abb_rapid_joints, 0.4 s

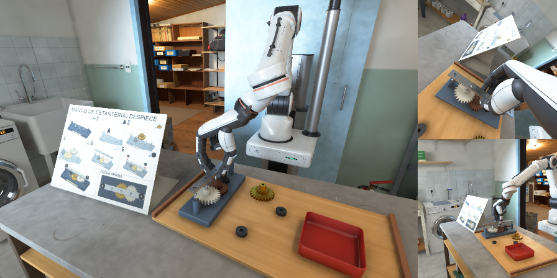R joints -8 19 99 -63 87 89, 606 -54 976, 0 1 -100, -2 -100 -1, 18, tips 22 45 176, 34 85 177, 8 85 178, -14 60 80, -31 59 72. Torso joints 484. Base. Camera 1104 209 1306, -80 -46 -38, -49 87 -2
MoveAbsJ [-8.3,18.6,99.3,-63.1,86.7,89.0], vmax, fine, tool0;
g_MoveTo 18.0;
Set_thumb [21.7,45.3,175.6];
Set_index [33.7,84.8,177.4];
Set_middle [8.3,84.5,178.0];
Set_ring [-14.4,60.1,79.7];
Set_little [-31.2,59.3,72.3];
Set_torso [483.7];
Set_base [0.0,0.0,0.0];

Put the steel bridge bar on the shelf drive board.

MoveAbsJ [-8.6,18.2,98.4,-63.5,88.5,87.9], vmax, fine, tool0;
g_MoveTo 3.4;
Set_thumb [24.4,70.8,166.4];
Set_index [31.5,71.9,172.7];
Set_middle [7.7,71.0,172.1];
Set_ring [-14.3,59.8,79.8];
Set_little [-30.6,59.2,72.1];
Set_base [0.1,-0.1,0.0];
